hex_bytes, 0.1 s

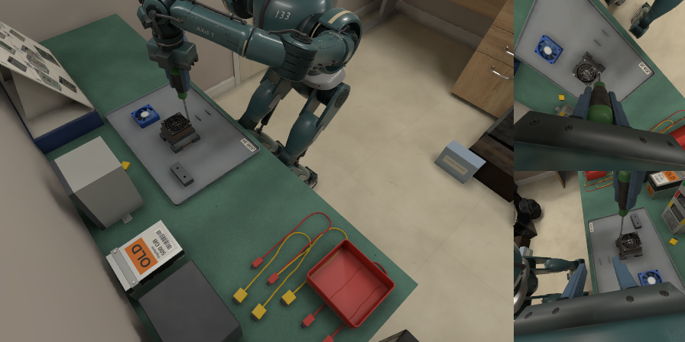R -242 548 845, 45 71 -54, -77 -1 -64, 47. L -209 555 674, -2 100 -1, 93 1 -37, 29. Base. Camera 778, -1 82 58, 100 1 0

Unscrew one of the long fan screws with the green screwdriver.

8008008008008008009177F780E8007FD801551FF5800800800
